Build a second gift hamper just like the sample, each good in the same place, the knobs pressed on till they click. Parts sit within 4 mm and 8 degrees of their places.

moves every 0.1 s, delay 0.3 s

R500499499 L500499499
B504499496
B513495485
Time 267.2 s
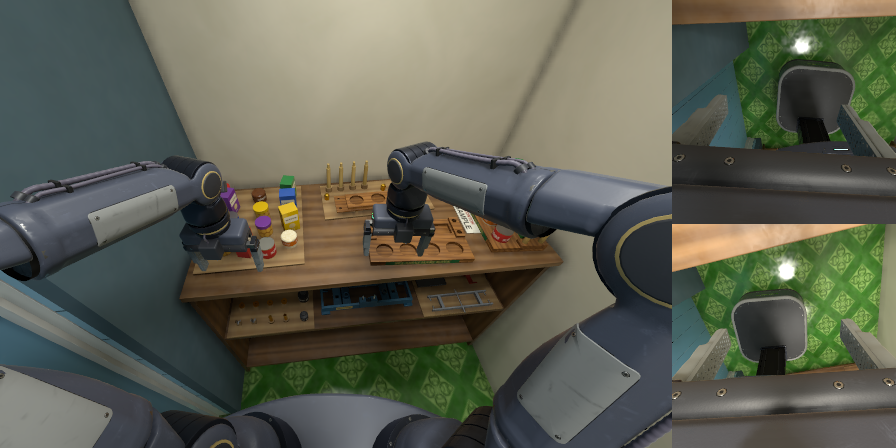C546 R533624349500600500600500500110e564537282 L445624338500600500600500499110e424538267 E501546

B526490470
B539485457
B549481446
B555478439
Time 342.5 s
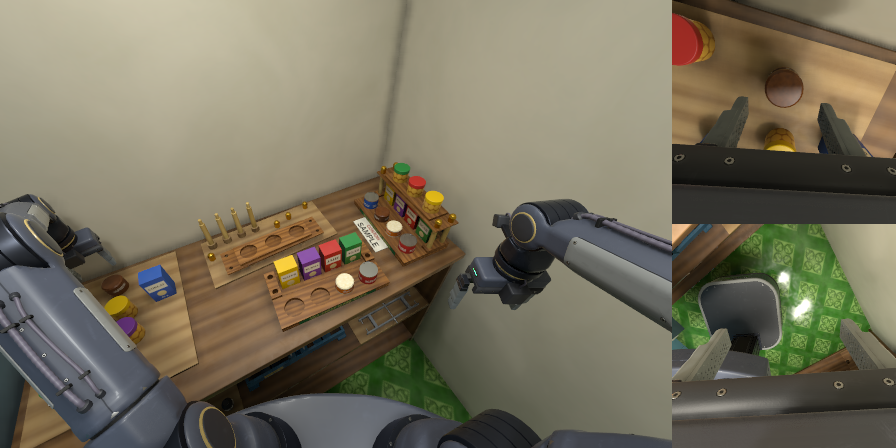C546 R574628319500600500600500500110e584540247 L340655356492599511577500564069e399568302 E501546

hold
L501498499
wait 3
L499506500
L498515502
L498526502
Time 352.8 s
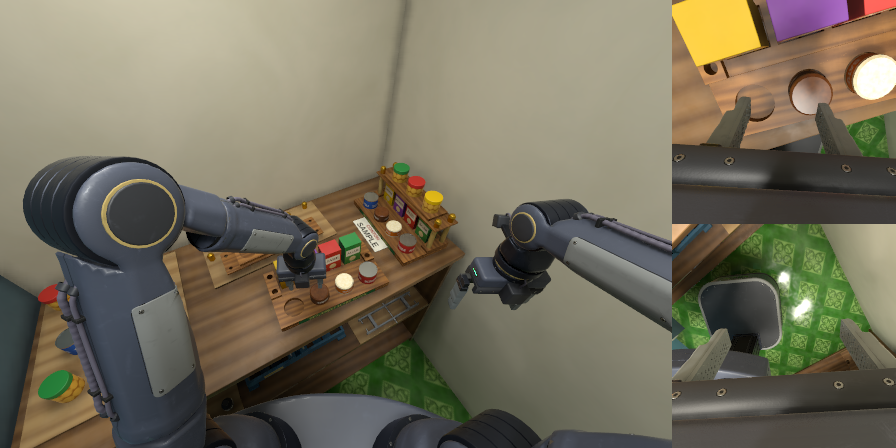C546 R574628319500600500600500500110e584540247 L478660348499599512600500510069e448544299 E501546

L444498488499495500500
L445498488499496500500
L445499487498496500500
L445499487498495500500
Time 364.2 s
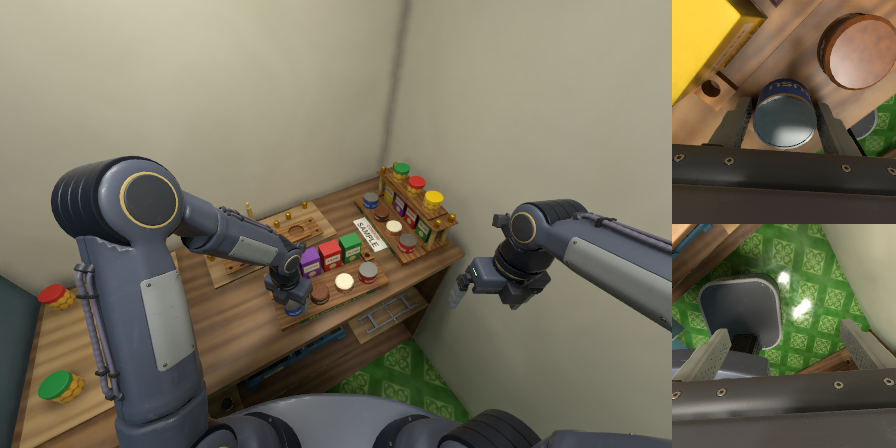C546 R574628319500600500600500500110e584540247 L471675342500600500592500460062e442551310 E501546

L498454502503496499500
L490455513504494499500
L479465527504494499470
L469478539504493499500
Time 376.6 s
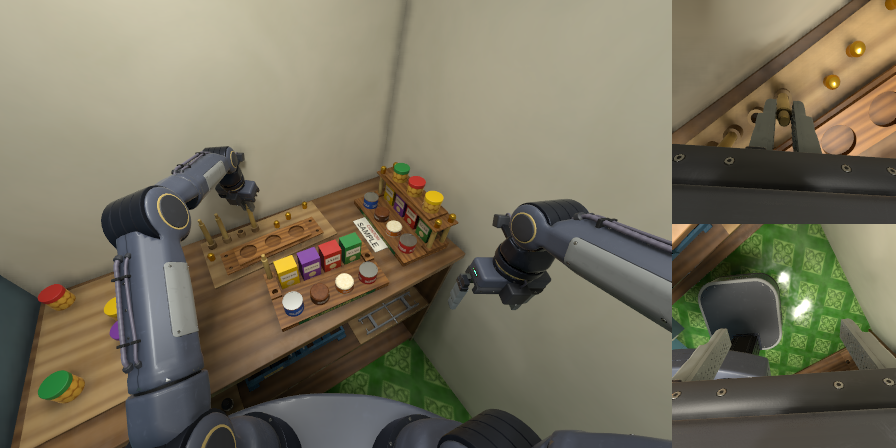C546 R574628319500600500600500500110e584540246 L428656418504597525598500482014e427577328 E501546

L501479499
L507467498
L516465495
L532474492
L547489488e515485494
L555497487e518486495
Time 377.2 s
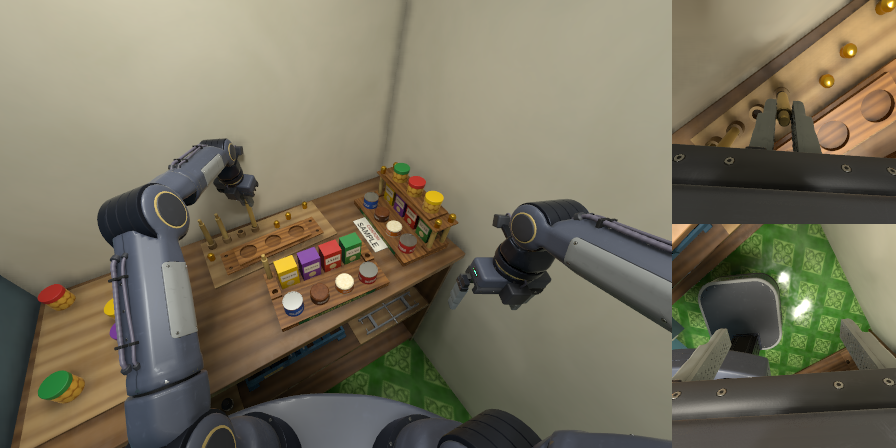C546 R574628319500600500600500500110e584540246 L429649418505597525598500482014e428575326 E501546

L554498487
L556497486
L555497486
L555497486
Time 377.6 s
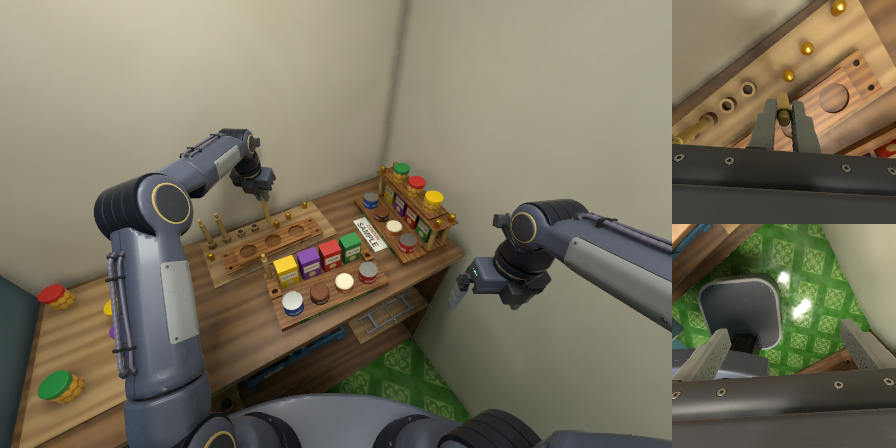C546 R574628319500600500600500500110e584540246 L446642414504597525598500482014e434567323 E501546

L555498486
L553498487
L555498486
L555497486
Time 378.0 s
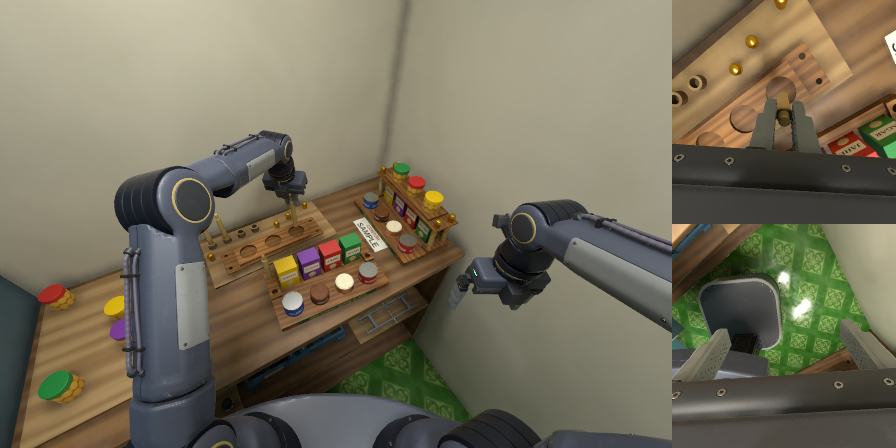C546 R574628319500600500600500500110e584540247 L470641409504597525598500482014e445563322 E501546

L555497486
L555497487
L552499488
L547507488
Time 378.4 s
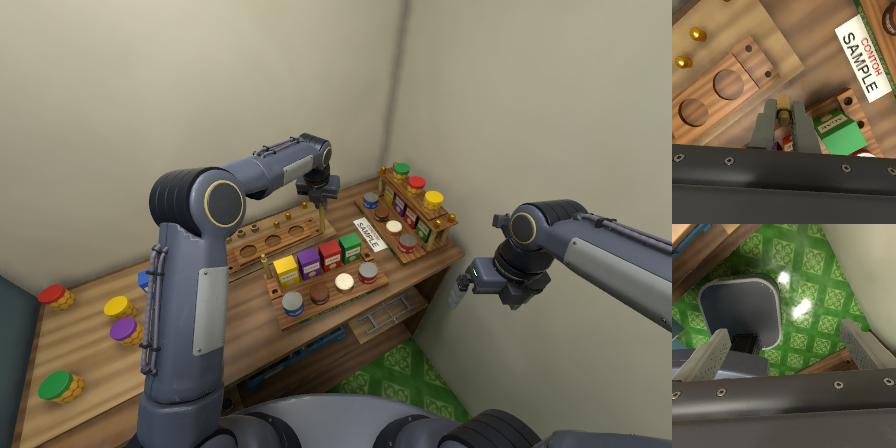C546 R574628319500600500600500500110e584540247 L493641404504597525598501482014e457562321 E501546

L538515490
L520519494
L506519498
L499512499
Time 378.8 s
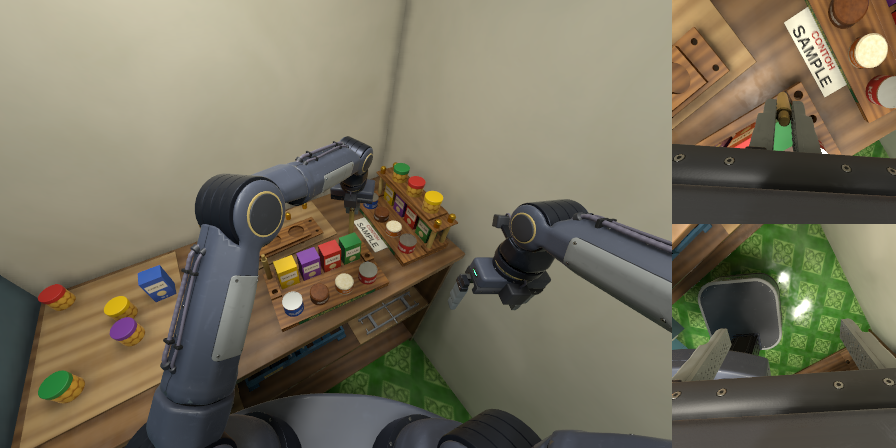C546 R574628319500600500600500500110e584540247 L515641399504597525598501482014e470565321 E501546

hold
hold
hold
hold
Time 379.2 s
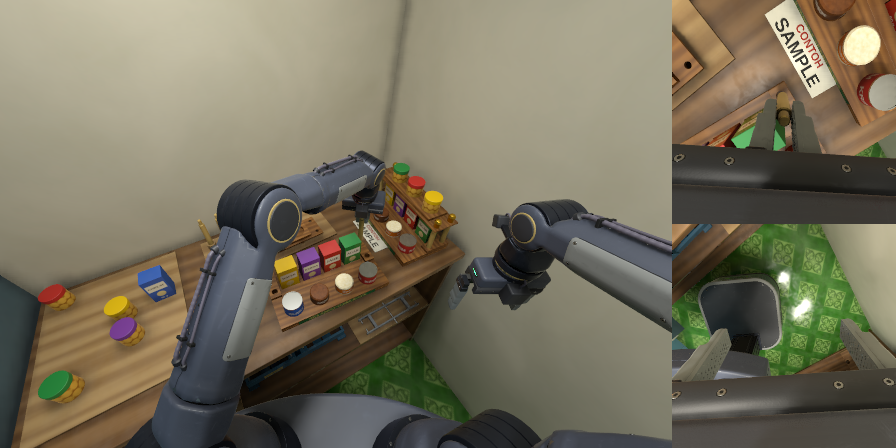C546 R574628319500600500600500500110e584540247 L520649398504597525598500482014e474568322 E501546

hold
L498499499
L497499499
hold
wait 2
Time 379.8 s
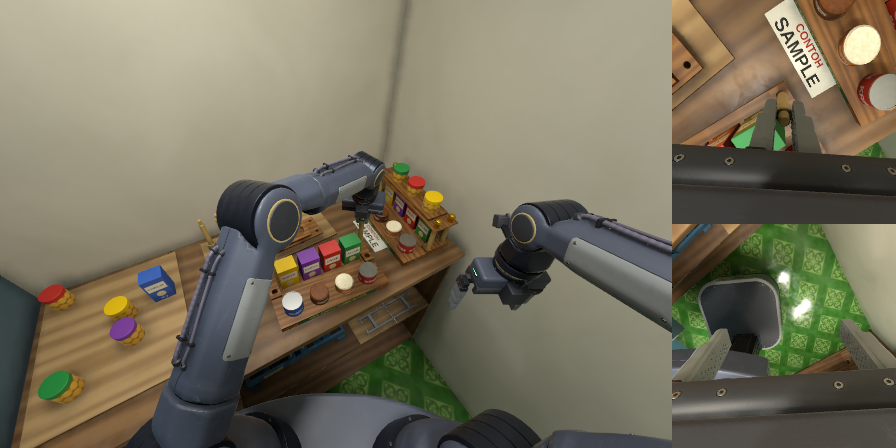C546 R574628319500600500600500500110e584540247 L520649398504597525598500482014e474568322 E501546

hold
L499501499
L499503500
L499504500
L499504499
L499505499
L499506499
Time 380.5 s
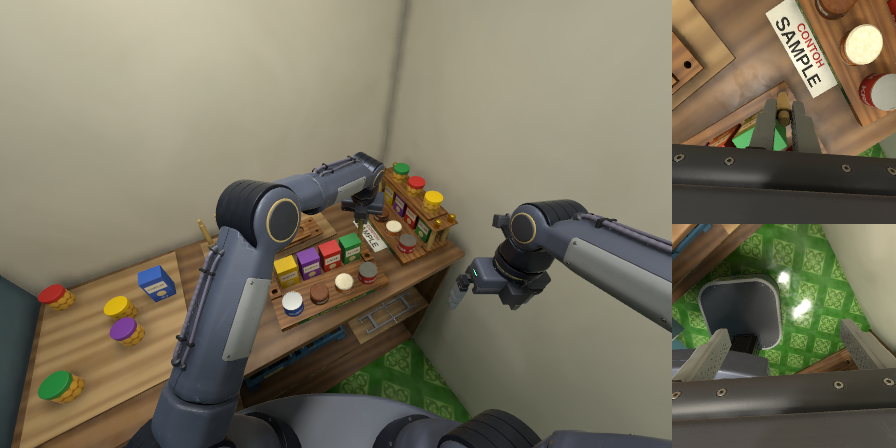C546 R574628319500600500600500500110e584540247 L520649398504597525598500482014e474568322 E501546

L499506499
L499505499
L499505499
L499505499
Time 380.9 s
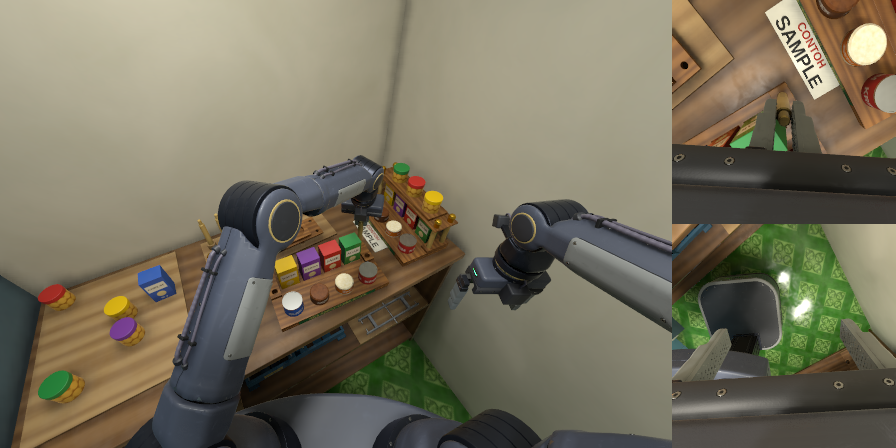C546 R574628319500600500600500500110e584540247 L520652398504597525598500482014e474569323 E501546

L499505499
L498504499
hold
hold
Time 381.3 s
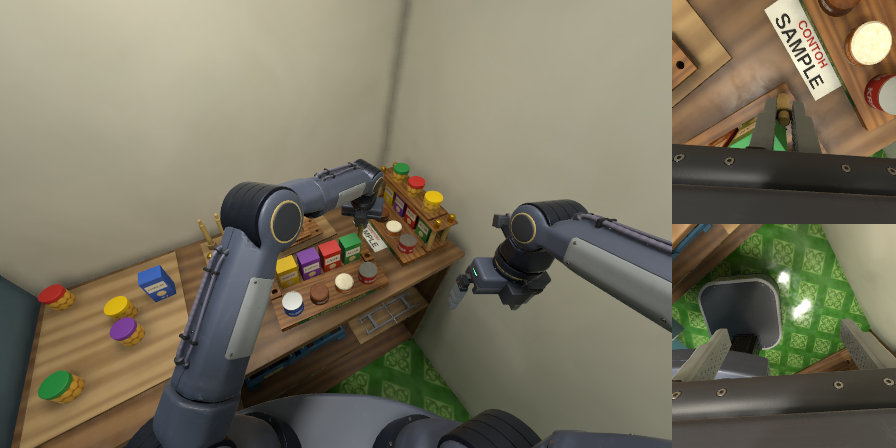C546 R574628319500600500600500500110e584540247 L520654398504597525598500482014e474570323 E501546

L499499499500500500510
hold
hold
hold
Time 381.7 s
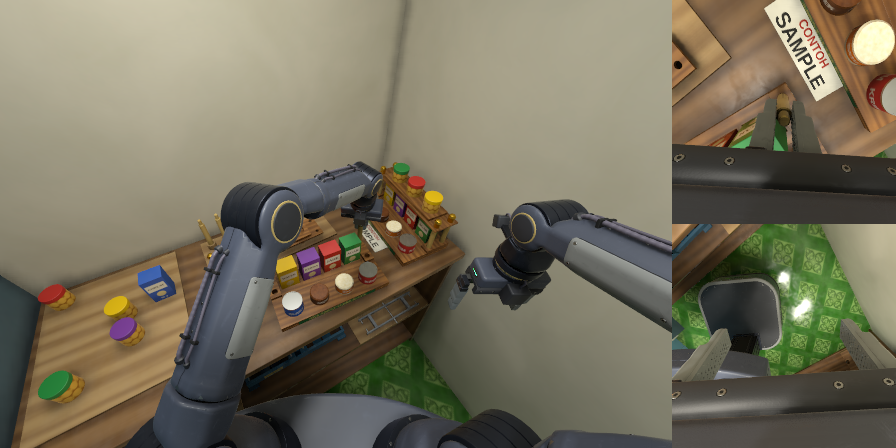C546 R574628319500600500600500500110e584540247 L520656398505597525598500482014e474570323 E501546

hold
hold
hold
L499492499
L499482499500500500508
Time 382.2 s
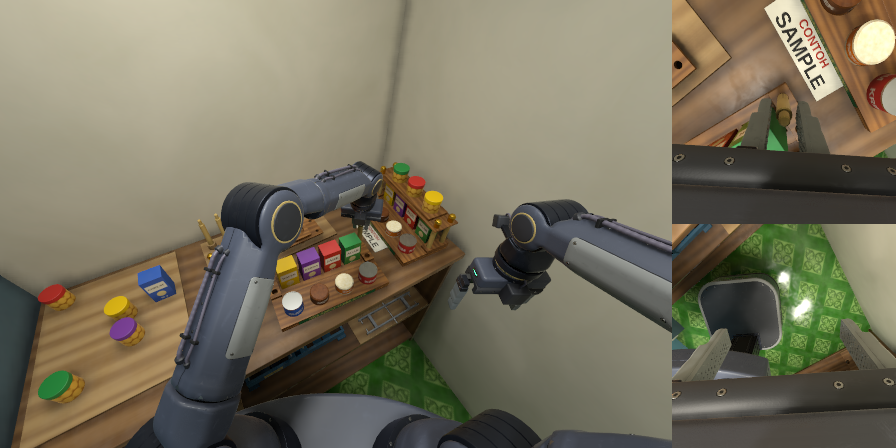C546 R574628319500600500600500500110e584540247 L520656398504597525598500482024e474570323 E501546

L498467499
L494459499499499500500
L477465500499498500500
L459481501498498500500
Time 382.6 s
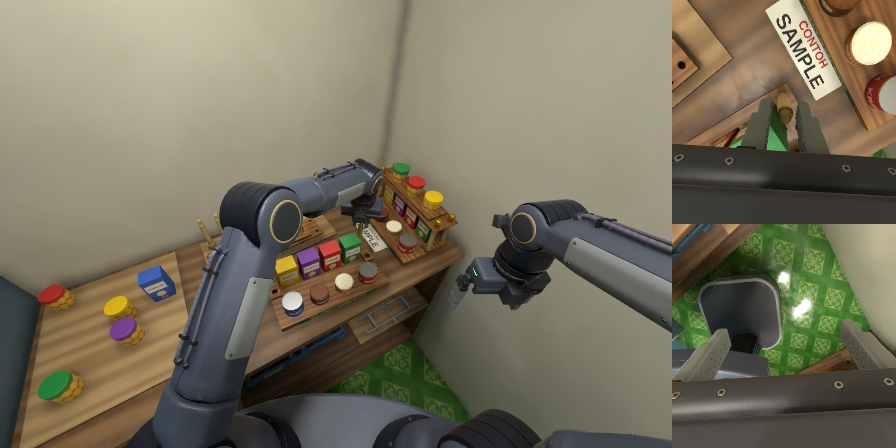C546 R574628319500600500600500500110e584540247 L519652398504597525598500482024e474569323 E501546

L446492503498498500500
L445498503498498500500
L445499502499497500500
L445499502499497500500
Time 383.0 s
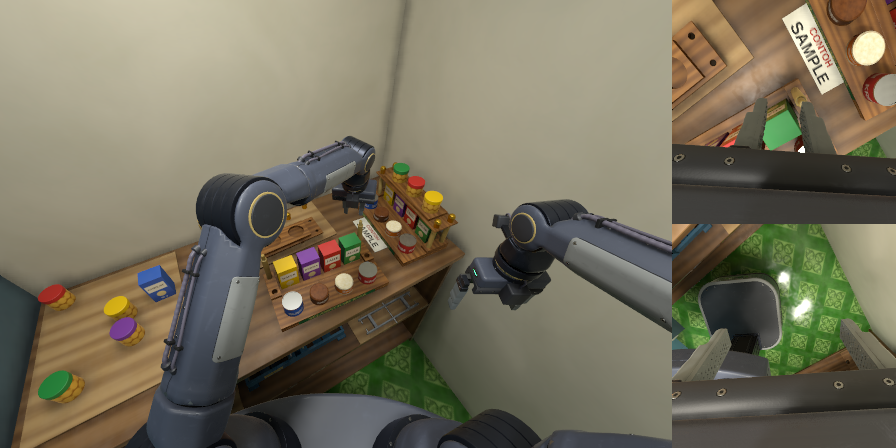C546 R574628319500600500600500500110e584540247 L511639399504597524599500484032e467563320 E501546

L444499503499498500500
L445499503498498500500
L446499502498498500500
L444499503498498501500
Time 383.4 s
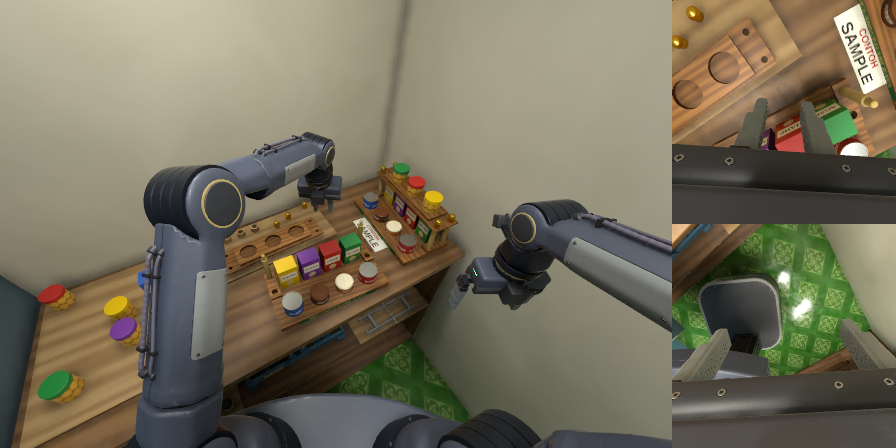C546 R574628319500600500600500500110e584540247 L488639400503597522599500488032e455559318 E501546

L443499503499498501500
L444498503499498500500
L446499502499498500500
L444499503498497500500
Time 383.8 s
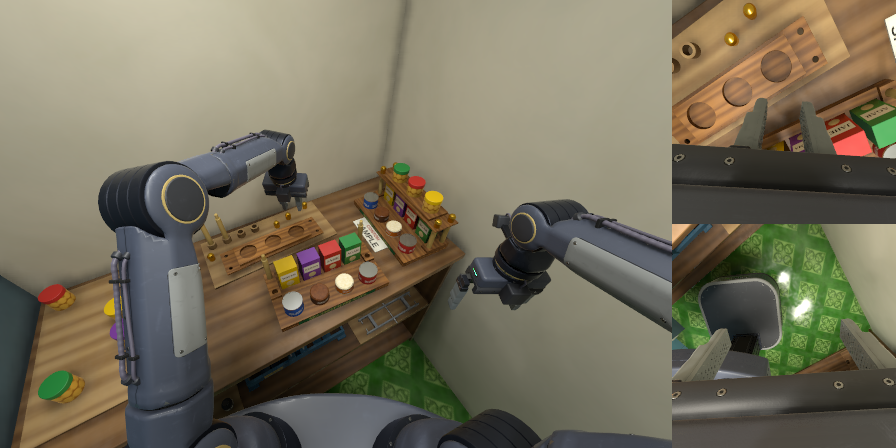C546 R574628319500600500600500500110e584540247 L466639401503598520600499490032e444558317 E501546

L445499503
L446499503498498501500
L445499502499498501500
L447500502499498500500
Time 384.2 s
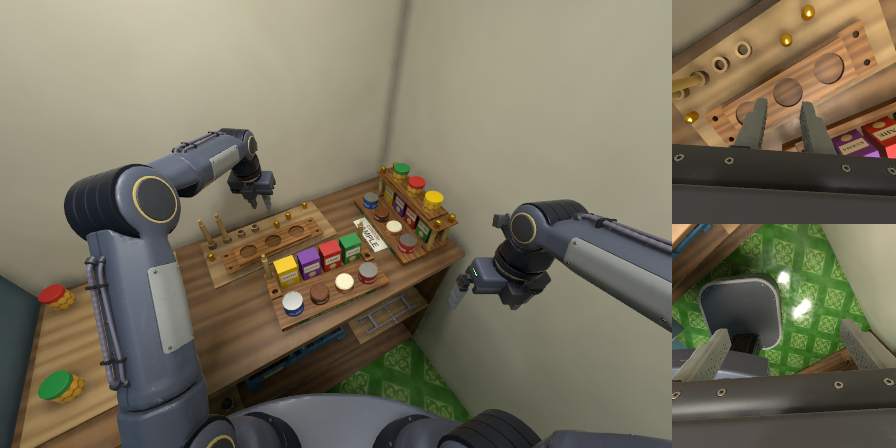C546 R574628319500600500600500500110e584540247 L442639403502598518600499494032e434560317 E501546

L449504502499498500500
L454510502498498500500
L471515501499498501500
L487517500
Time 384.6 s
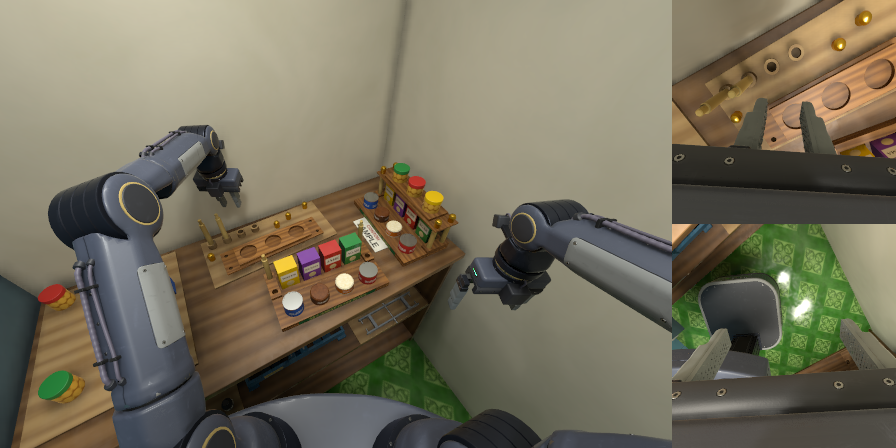C546 R574628319500600500600500500110e584540247 L420638404501599516600499496032e426565318 E501546

L498511499500499500500
L499504499
hold
hold
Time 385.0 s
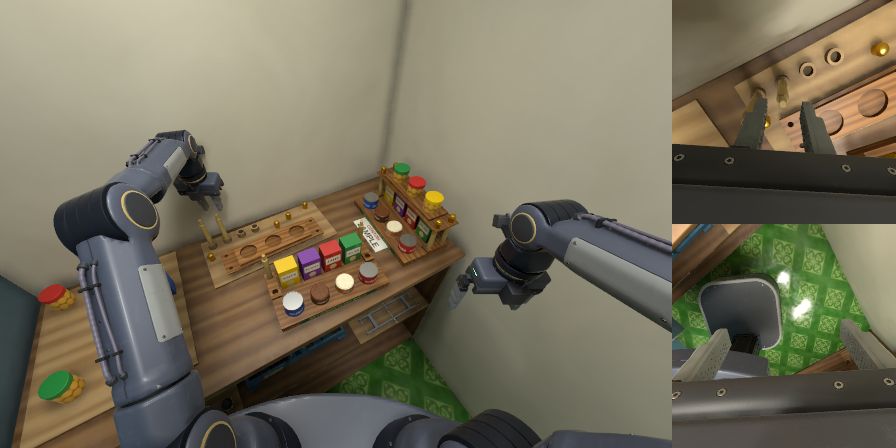C546 R574628319500600500600500500110e584540246 L407644405501599514600500499032e421571321 E501546

hold
hold
L501499499
L502499499
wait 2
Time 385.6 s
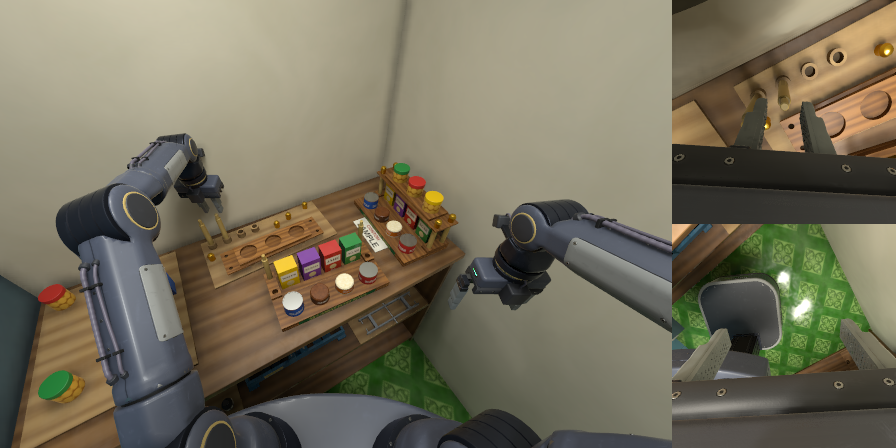C546 R574628319500600500600500500110e584540247 L407645405501599514600499499032e421571321 E501546

hold
L500502499
L500507499
L500516499
L500522499
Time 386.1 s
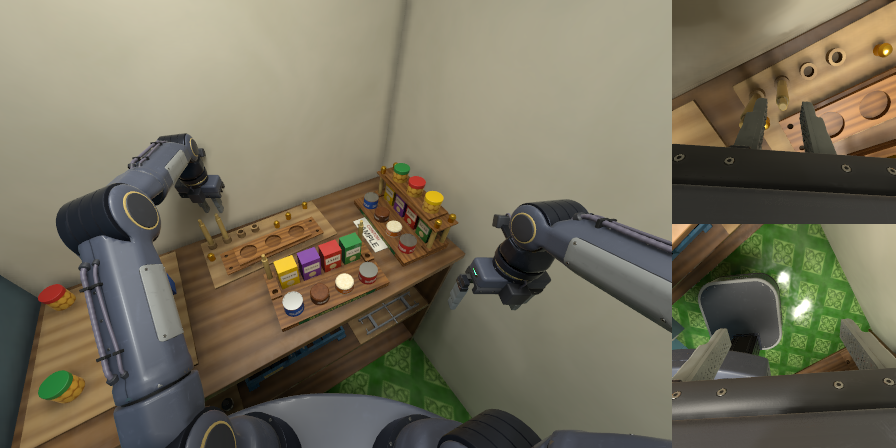C546 R574628319500600500600500500110e584540247 L407645405501599514600499499032e421571321 E501546

L500521499
L500517499
L500509498
hold
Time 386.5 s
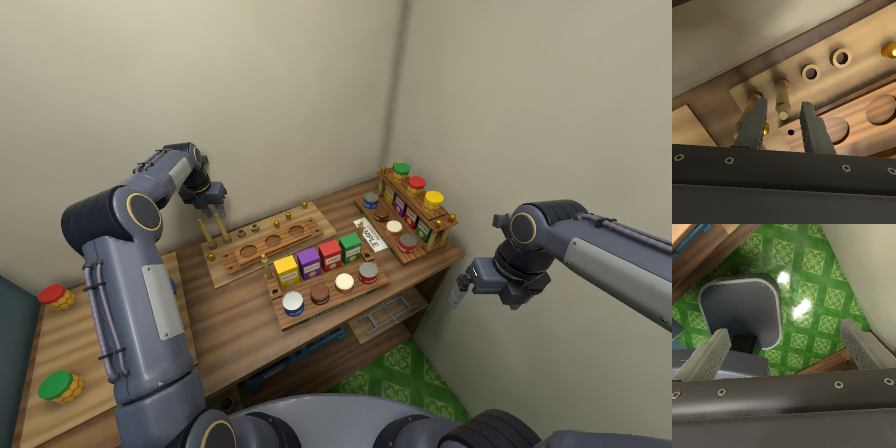C546 R574628319500600500600500500110e584540247 L407653405501599514600499499032e420573322 E501546

hold
L500498500500500501468
hold
L501499499
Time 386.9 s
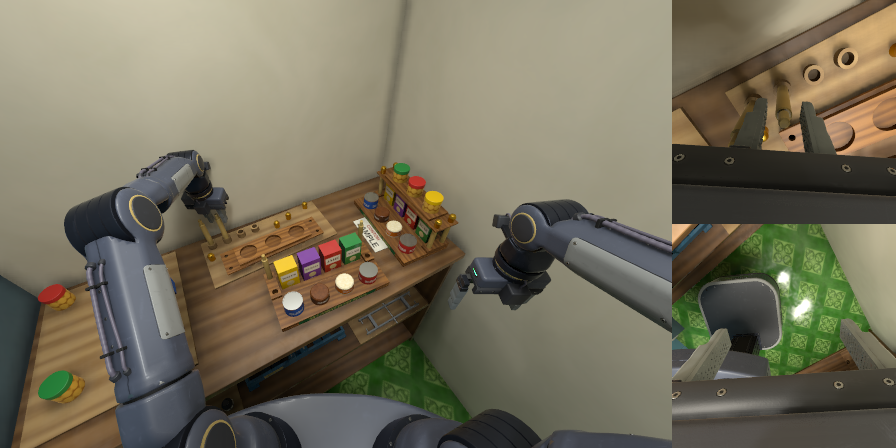C546 R574628319500600500600500500110e584540247 L407656405501599514600499499032e420574323 E501546

hold
hold
hold
hold
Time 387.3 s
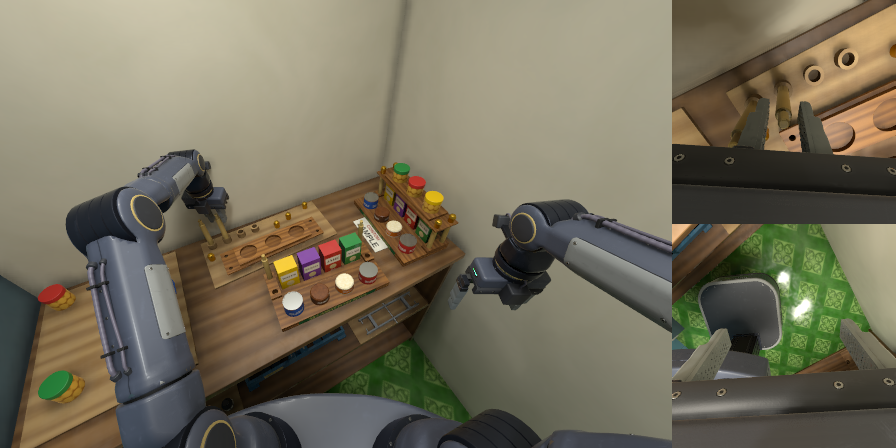C546 R574628319500600500600500500110e584540247 L407656405500599514600500499021e420574323 E501546

hold
L500490499
L500480499
L503466496500501500500
L509459490500502500500
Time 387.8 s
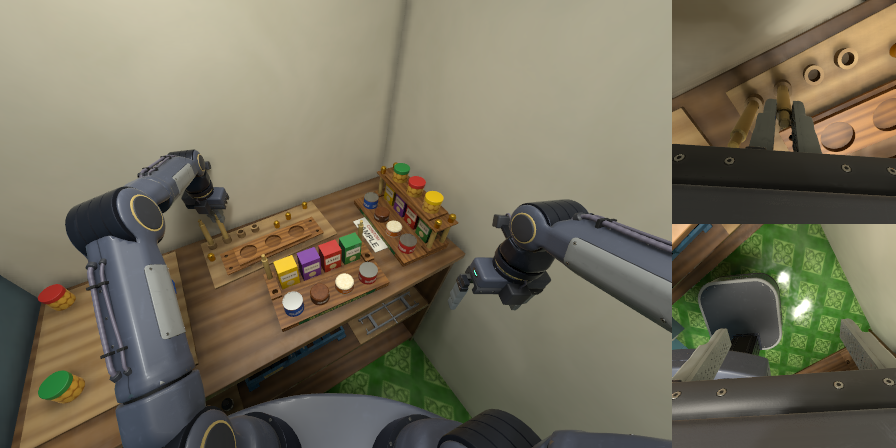C546 R574628319500600500600500500110e584540247 L407656405500599514600500499014e420574323 E501546

L519461479500502500500e502470477
L529468469500502500500e503464469
L534474463500503500500e506465466
L536474462e508467466
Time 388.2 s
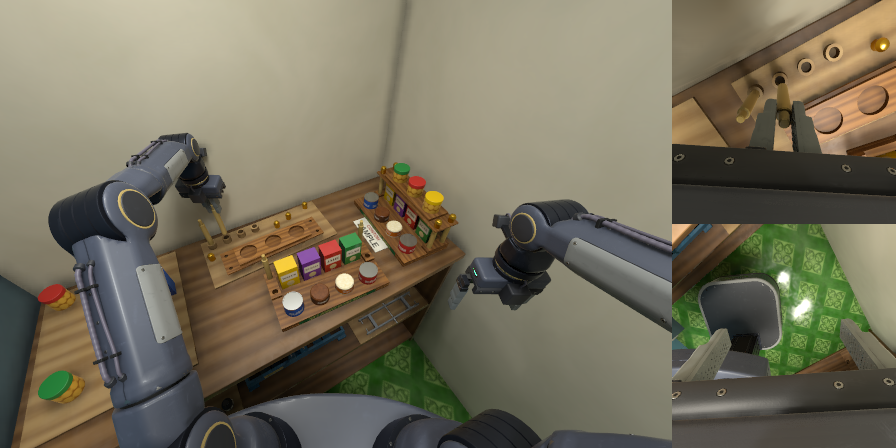C546 R574628319500600500600500500110e584540246 L409642402500599514600500498014e421569319 E501546

L534475463499502499500e508472467
L534474463499503499500e507475467
L534475463
L535474462500502500500
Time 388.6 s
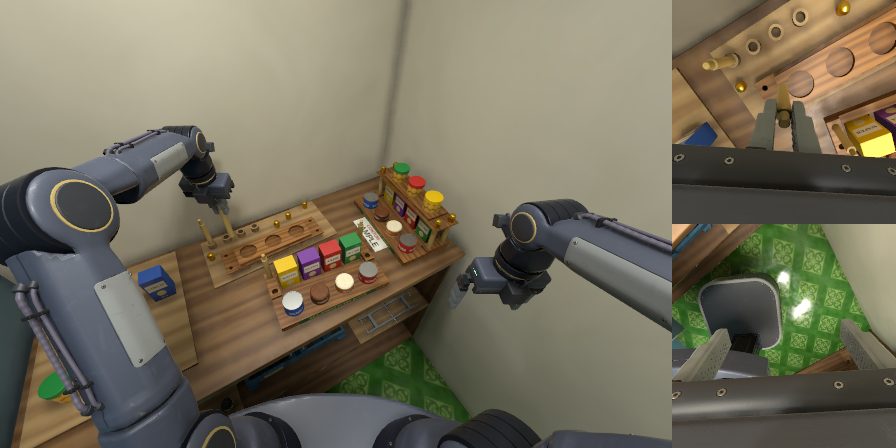C546 R574628319500600500600500500110e584540247 L423631388500599515600501495014e423554305 E501546

L534475463499503500500
L535476463499503500500
L536480463499502500500
L535489463500502500500
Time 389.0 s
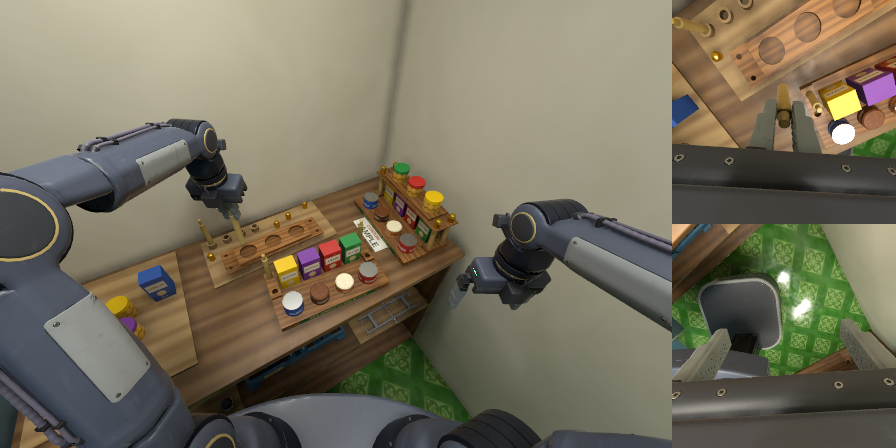C546 R574628319500600500600500500110e584540247 L438620373501599514600500491014e426544291 E501546

L530510468500503500500
L523531475500503499500
L512546486499502499500
L505553494499502499500
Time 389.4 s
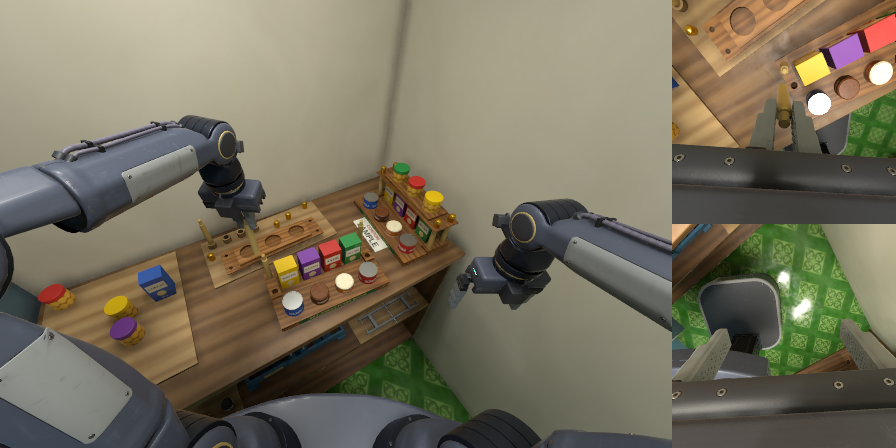C546 R574628319500600500600500500110e584540247 L452614358501599514599501487014e427539278 E501546

L500553498500502500500
L500549499501502500500
L500536498501502500500
L500525498
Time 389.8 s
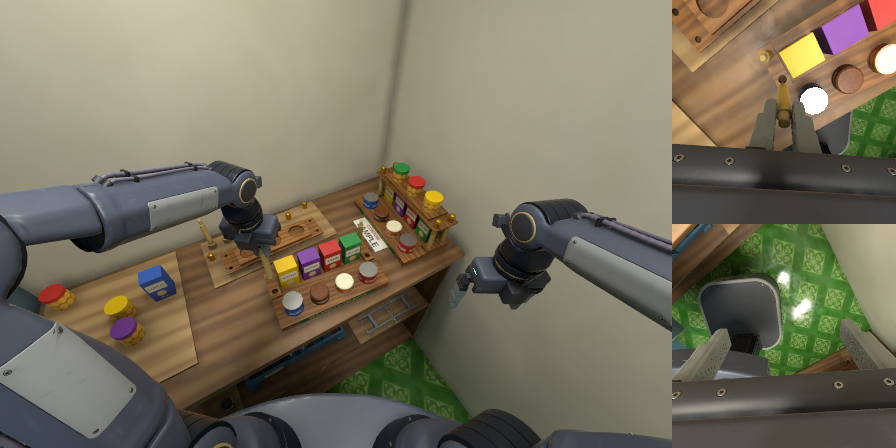C546 R574628319500600500600500500110e584540247 L457634353502599513599500484014e428539280 E501546

L499512499
hold
hold
L500499499
